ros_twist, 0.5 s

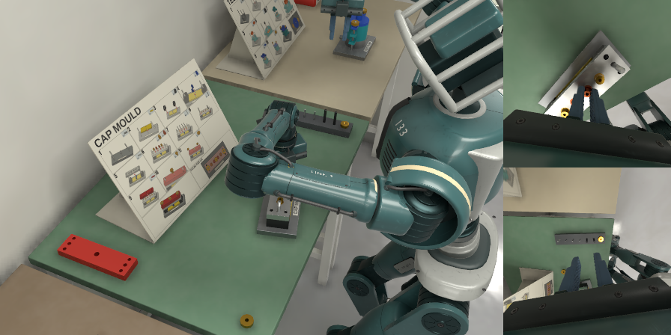R 379 -381 301, 0 0 -100, -97 -25 0, 24. L 383 9 85, -4 -4 -100, -72 -70 5, 11. Base. Camera 61 967 1046, 29 -68 -68, -92 -40 1

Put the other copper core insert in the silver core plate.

right_twist: {linear: {x: 0.000, y: 0.000, z: 0.000}, angular: {x: 0.00, y: 0.00, z: 0.00}}
right_gripper: {position: 0.024}
left_twist: {linear: {x: -0.002, y: -0.002, z: -0.015}, angular: {x: 0.08, y: -0.08, z: 0.00}}
left_gripper: {position: 0.000}
cmd_vel: {linear: {x: 0.000, y: 0.000}, angular: {z: 0.000}}
